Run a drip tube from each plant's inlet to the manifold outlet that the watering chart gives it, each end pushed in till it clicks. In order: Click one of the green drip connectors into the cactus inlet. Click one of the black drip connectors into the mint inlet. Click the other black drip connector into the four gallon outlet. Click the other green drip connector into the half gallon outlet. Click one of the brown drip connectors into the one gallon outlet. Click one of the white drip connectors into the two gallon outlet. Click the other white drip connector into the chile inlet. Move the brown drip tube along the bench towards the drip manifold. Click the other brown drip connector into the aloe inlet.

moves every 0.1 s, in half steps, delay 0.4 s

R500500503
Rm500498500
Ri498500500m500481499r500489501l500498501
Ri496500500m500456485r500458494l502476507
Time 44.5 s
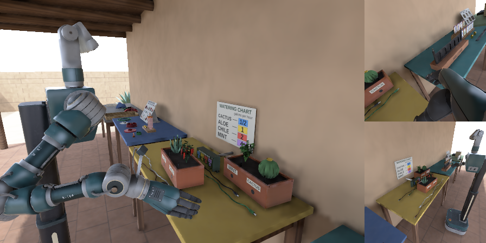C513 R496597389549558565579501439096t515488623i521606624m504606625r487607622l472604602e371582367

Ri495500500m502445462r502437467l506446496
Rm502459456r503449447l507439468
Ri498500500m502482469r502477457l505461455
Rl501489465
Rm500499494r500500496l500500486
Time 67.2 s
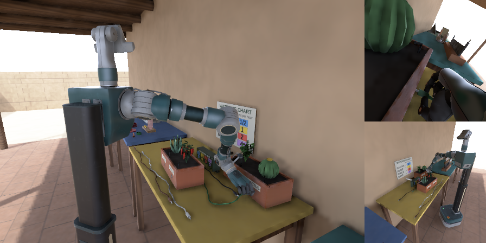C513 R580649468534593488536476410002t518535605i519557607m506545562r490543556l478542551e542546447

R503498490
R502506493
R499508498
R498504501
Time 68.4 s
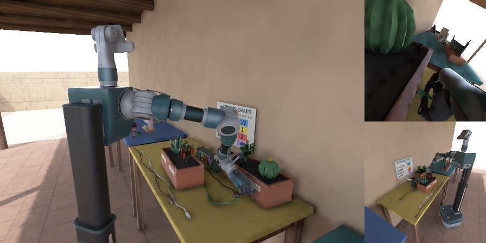C513 R580648469534593488536476410002t518534606i519557607m506545562r490543556l478542551e542546447

R508500501500500500500i503483488
R510500503500502500500
R508500504500504500500
hold
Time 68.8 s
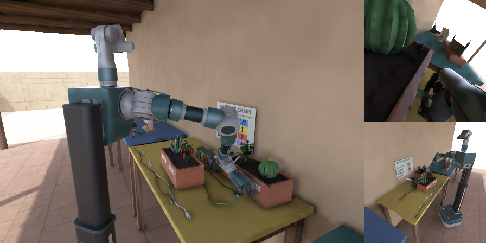C513 R580648468534593488537476410002t517535606i519557607m506545562r490543556l478542551e542546447

hold
hold
R508498504498500507500
R512496506496498511500
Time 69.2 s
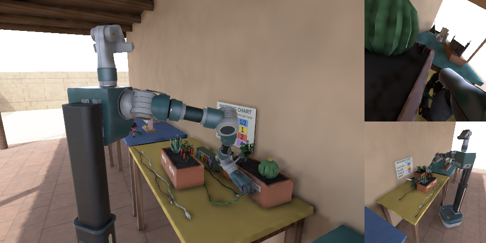C513 R582648469533593488535476410001t516535605i519557607m506545562r490543556l478542551e542547448

R511496504500492503500
R511500502506488491500
R510502503507498482500
R509502506507512482500t506515494
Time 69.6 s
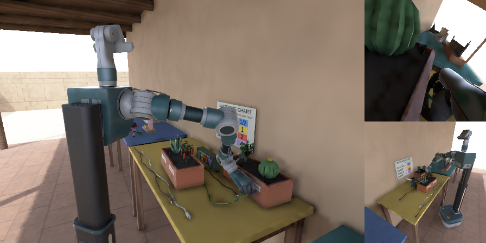C513 R582648469530594486536475410001t516535605i519557607m506545562r490543556l478542551e542547448

R509502508502520493500
R509498508498518507500
R512496506495506514500
R508496501495494514500
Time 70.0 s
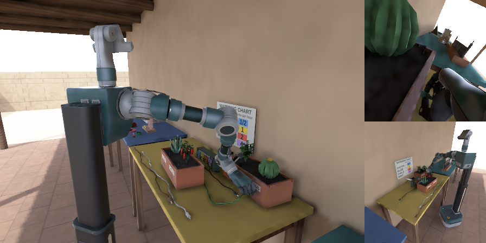C513 R582648469537592490537475410001t516535605i519557607m506545562r490543556l478542551e542547447

R507496502499490506500
R507498502502494499500
R507498502502498496500
hold
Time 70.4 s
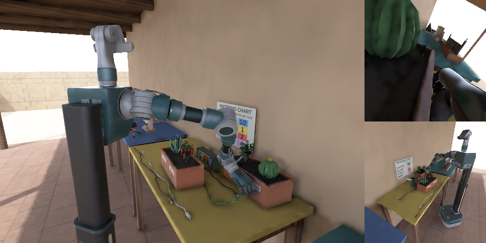C513 R583649470532593486531475408001t516535606i519557607m506545562r490543556l478542551e542548450

hold
R503498500502496493500
R499498498504494489500
R495500496505492486500
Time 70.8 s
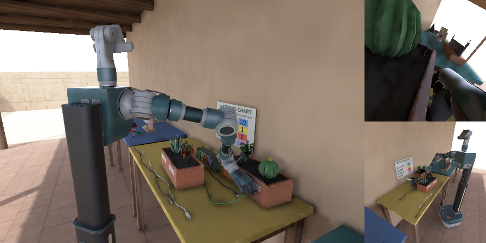C513 R583648470533594487534476409002t516534606i519557607m506545562r490543556l478542551e542547449

R494500495504492489500
R494498495502494493500
R495498496
hold
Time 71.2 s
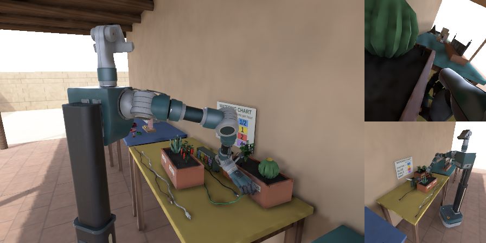C513 R583648470538592490536476410002t517534606i519556607m506545562r490543556l478542551e542547448

hold
Rt502508497i501491494
Rt499500500i500499500
Rt500499500i500501500
Rt500498500i500502500
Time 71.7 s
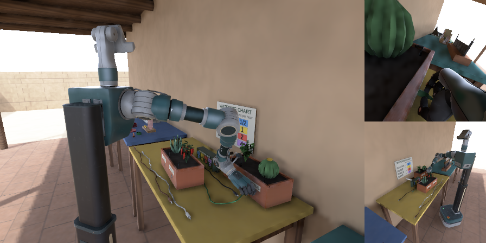C513 R583648469542590493538475411002t518534606i519556607m506545562r490543556l478542551e542547447

Rt500498499i500502499
Rt500497500i500502500
Rt499493501i499507500m500499504r500498504l500499503
Rt499493501m500498507
Rt499498500m500499508r500498507l501498506
Rt500502499m500499507r500500504l500499503
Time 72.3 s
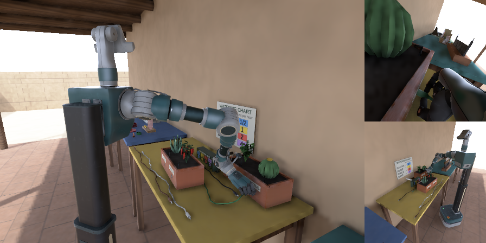C513 R582648469542590493538475411006t518531606i518559607m506545562r490543556l478542551e542547447

Rm500500505r500500504l500500503
R496498501r500500502l500500502
Rr500500502
R497498502r500500502
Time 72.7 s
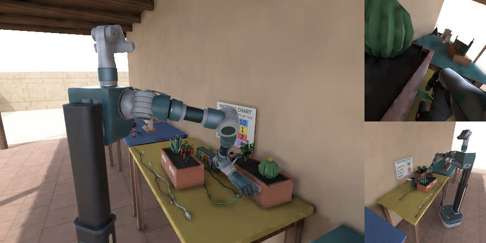C513 R582649469542590493538475411015t517525607i518565607m506543569r490541560l478540554e542547447

R496488501t499497500i499503500m500500501l501500501e502490499
R490466497r500499501e506478488
R482450496503506500500i500503500r500499501
R474446499504512502500i500501500l500499501
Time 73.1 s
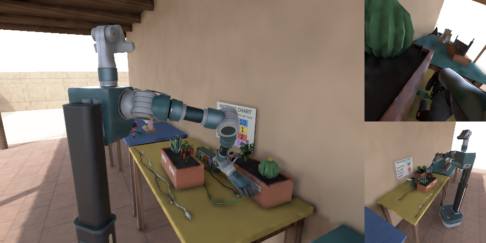C513 R582649469542590493538475411012t518527606i517566608m506543573r490541564l478540558e542547447

R469454506505522504500
R466466511506530505500
R464478515508534504500
R464480519510536503500
